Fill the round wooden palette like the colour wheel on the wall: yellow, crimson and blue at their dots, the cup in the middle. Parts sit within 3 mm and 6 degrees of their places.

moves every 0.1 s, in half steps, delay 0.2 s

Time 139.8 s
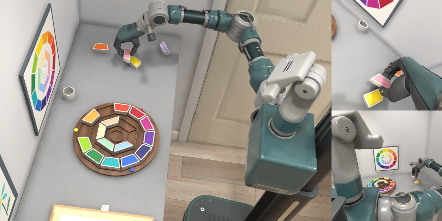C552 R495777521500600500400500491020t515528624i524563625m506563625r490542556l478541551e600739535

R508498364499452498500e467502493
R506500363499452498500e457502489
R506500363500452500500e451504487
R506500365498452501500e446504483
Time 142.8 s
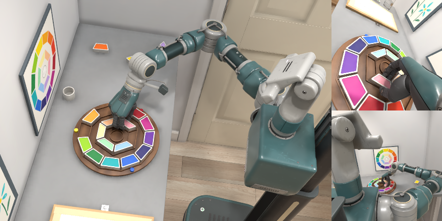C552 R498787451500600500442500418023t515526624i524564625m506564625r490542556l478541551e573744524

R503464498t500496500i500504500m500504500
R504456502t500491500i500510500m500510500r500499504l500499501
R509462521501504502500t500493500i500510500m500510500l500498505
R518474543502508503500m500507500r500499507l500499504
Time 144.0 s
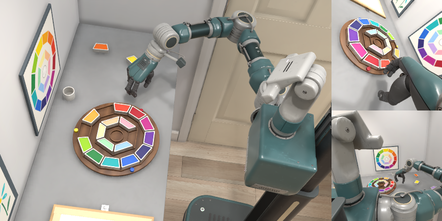C552 R510777487495600505426500432044t515517624i524576625m506577625r490540566l478540558e602740535

R545498625508522505500
R546498627508522505500
R546498627508522505500
R546502623507522503500
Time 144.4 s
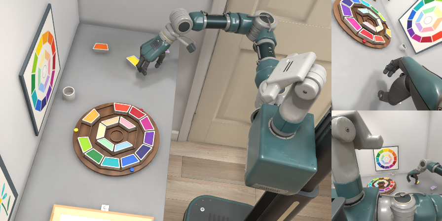C552 R519777513493599510417500445044t515517624i524576625m506577625r490540566l479540559e621739536

R543510618507522503500
R538518607507520503500
R529520579506514501500
R520518549506508501500
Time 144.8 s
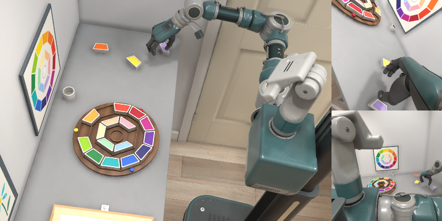C552 R530779543492598517408500460044t515517624i524576625m506577625r490540566l479540559e636737534

R510510522503504501500
hold
hold
hold
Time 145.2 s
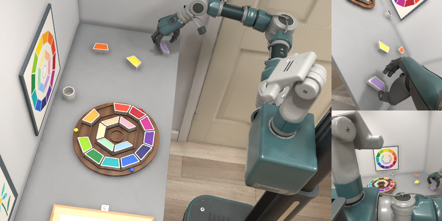C552 R533782553493598519406500465044t515517624i524576625m506577625r490540566l479540559e637737534

hold
R501506497t500503500i500498500m500497500
R500516500t500505500i500495500m500495500
R500524500m500495500
R501526502t500504500i500496500m500495500
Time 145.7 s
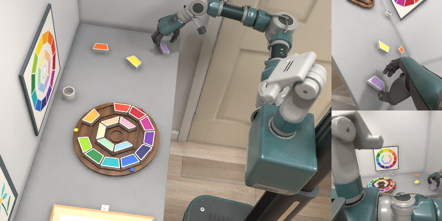C552 R533783552493598519406500465041t515519624i524575625m506575625r490540566l479540559e637737534

R498524501t500503500i500496500m500495500
R501520502t500503500i500496500m500495500
R500514500t500503500i500496500m500495500
R502508499t500504500i500496500m500495500
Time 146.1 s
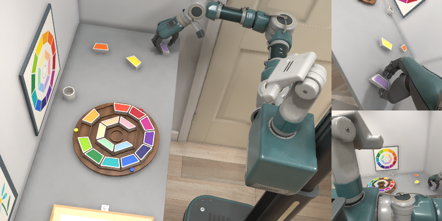C552 R533788553493598519406500465032t515523624i524570625m506569625r490540566l479540559e637737534

Rt500504500i500496500m500495500
Rt500504500i500496500m500495500
Rt500499500i500496500m500500499
Rt500504499i499499500m500498499
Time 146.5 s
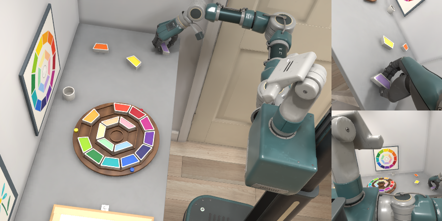C552 R533790554493598519406500465023t515526624i524565625m506563626r490540566l479540559e637737534

Rt501511498i499497499m500495498r500501498l500500499
Rt502518495i499494498m500492497r500500497l501500497
Rt502518495i499493498m499491497r500500497
Ri499492497m499490496r500500497l501500498
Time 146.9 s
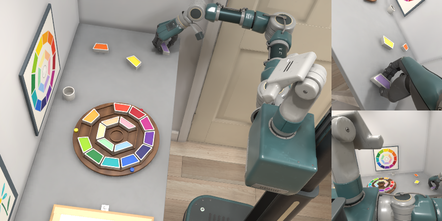C552 R533790554493598519406500465021t515527624i524564625m506563625r490540565l478540559e637737534

Rt501517495r500500497l500500498
Rr500500497l500500498
Ri499492498r500500497l500500498
hold
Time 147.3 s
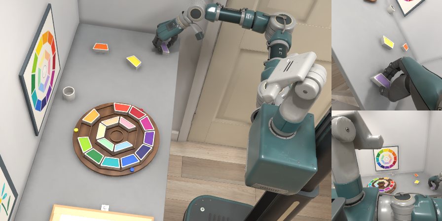C552 R533790554493598519406500465020t515528624i524563625m506562625r490540561l479540555e637737534

Rr500501497l500501498
R501496497
R501490497
R499478491r499501499l500501498
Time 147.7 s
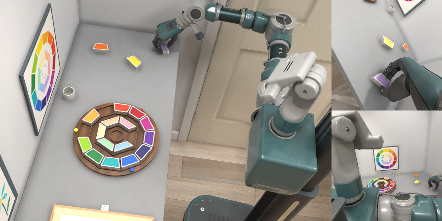C552 R533790554493598519406500465020t515528624i524563625m506562625r491541558l479541553e637737534

R495460474500502500500
R490446452500506500500
R484448420500510500500r500501499
R476458392502512499500
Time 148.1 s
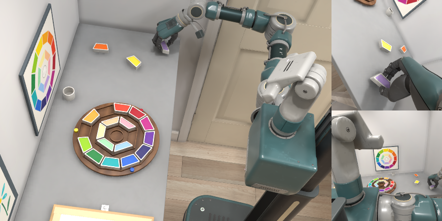C552 R531783549493598519406500467020t515528624i524563625m506562625r490542557l478542551e637737534

R472474375502514499500
R469486370500514500500
R469496368498514501500
R469500368500514500500
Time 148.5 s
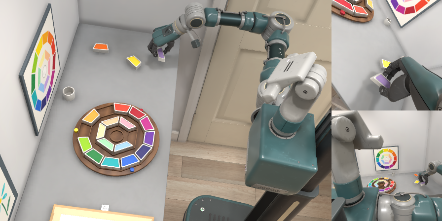C552 R527777529495598521403500475020t515528624i524563625m506562625r490542556l478542551e634737534

R470500369500516500500
R470498369500516500500
R469498368498516501500
R469498368498514501500e370488484
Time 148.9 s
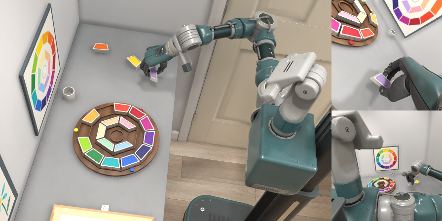C552 R519777499497598521401500486020t515528624i524563625m506562625r490542556l478542551e613741536

R470498369500514500500
R470496372500516500500
R469500368499516498500
R469500370500514500500
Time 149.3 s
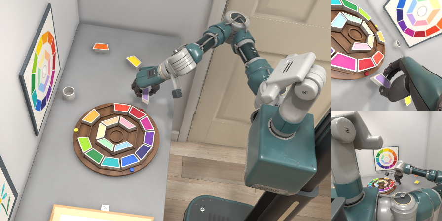C552 R513777472499598521400500496020t515528624i524563625m506562625r490542556l478542551e585740530

R472502375500514500500e373494418
R475508388500512500500t500517495m500491497r500501500
R481510415500510500500
R489510445
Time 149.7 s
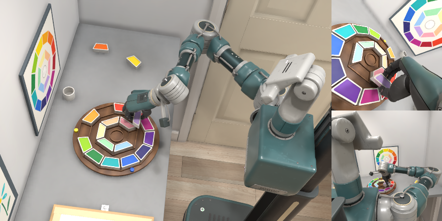C552 R506778447502598521400500506020t515528624i524563625m506562625r490543556l478542551e558740513

R496506476
hold
R502500496
hold
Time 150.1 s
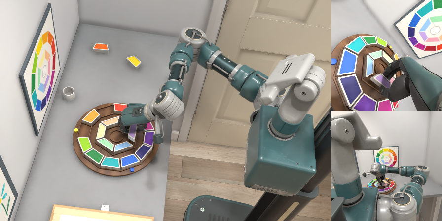C552 R505780440502598521400500509020t515528624i524563625m507562626r490543556l478542551e552741507

hold
R501508497500498500500
R501518497500494500500
R501526497
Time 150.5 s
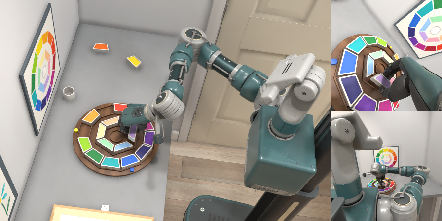C552 R505780439502598521400500508020t515528624i524563625m507563626r490543556l478542551e552741507

R501524497
R501520497
R502514499
R502506499
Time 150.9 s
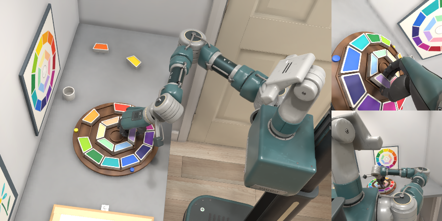C552 R505785439502598521400501506020t515528624i524563625m507563626r490543556l478542551e553744507

hold
hold
R501500497t501509498i499496499m499495498
Rt500501500i500499500m500499500
Rt500499500i500501500m500501500
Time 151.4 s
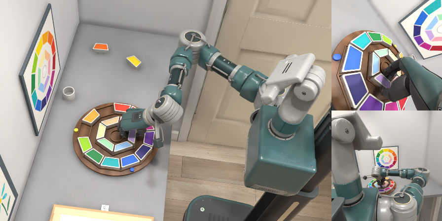C552 R505786439502598521400500506020t515528624i524563625m506563626r490543556l478542551e553744508

Rt500499500i500502500m500502500
R503490498t500499500i500502500m500502500
R502480499t500498500i500503500m500503500
R502466499t500492500i500508500m500510500r500498503l500499503
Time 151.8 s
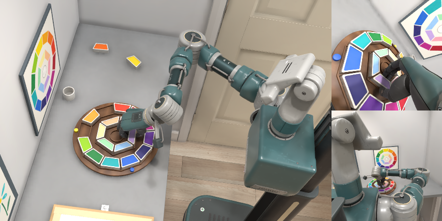C552 R505786439502598521400501506024t515526625i524565626m506565626r490543556l478542551e553744507

R499458503t500487500i500513500m500514499r500497504
R494462520498508501500t500488500i500513500m500513499r500497504l501498506
R485474547498520501500t500493500r500499505l500499504e520482523
R473488584496536500500r500500504l500500502
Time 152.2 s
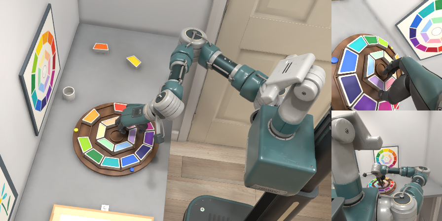C552 R504779440502598520400500506045t514516625i524576626m507577626r490541559l478540553e553742508

R465496611494548502500r500501503l500500502
R459500629492554503500r500500502l501499502
R457498633493556504500r500500502l501499502
R456498635495556503500e533502526
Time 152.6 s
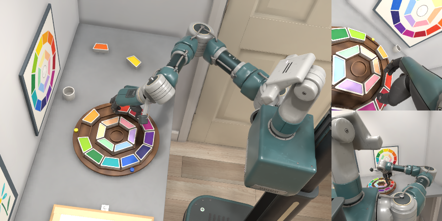C552 R497777462506599515407500537055t514511625i524581626m507582625r490540564l478539558e561741516

R456498635496556505500l500500501e527498520
R456498635494558506500e519494514
R457500637495558508500
R456498635497556507500
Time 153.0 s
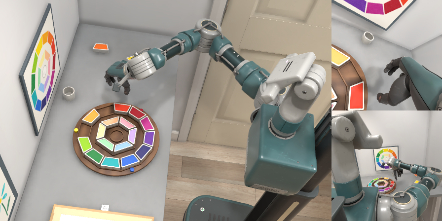C552 R488777491508599507430501571055t514511625i524581626m507582625r490540566l479539559e567741520

R456498635497556507500
R457498633498556508500
R457500633499556510500e465492475
R459510624500554507500
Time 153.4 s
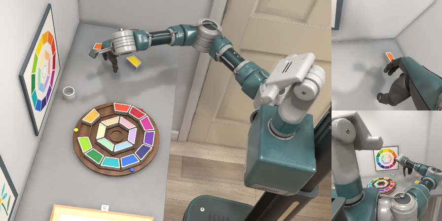C552 R479777519505600501464501593055t514511625i524581626m507582625r490540566l479539560e565741519

R463516612500548507500
R472522582502536506500
R481516552503524505500
R491508523
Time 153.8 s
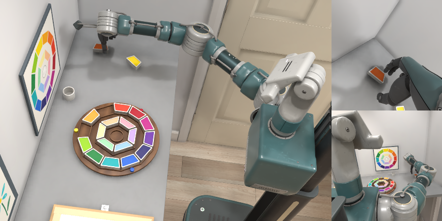C552 R472780541502600499494502600055t514511625i524581626m507582625r490540566l479539560e558740513

hold
hold
hold
R502508496t501502500i500498500m500498500
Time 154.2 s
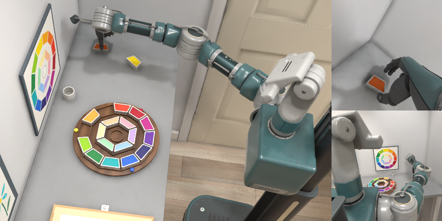C552 R470782546500600500501500600055t514511625i524581626m507582625r490540566l479539560e554740508

R502518496t501505500i500495500m500495500
R502524496i500495500
R502526496t500504500i500495500m500495500
R502524496t500504500i500495500m500495500
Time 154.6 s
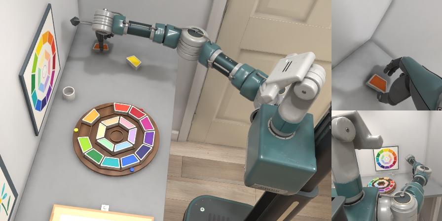C552 R470784546500600500501500600049t515514625i524578626m507578625r490540566l479539560e554741509

R503522498t500504500i500495500m500495500
R503514498t500504500i500494500m500495500
R503508498t500505500i500494500m500495500
Rt500505500i500494500m500495500
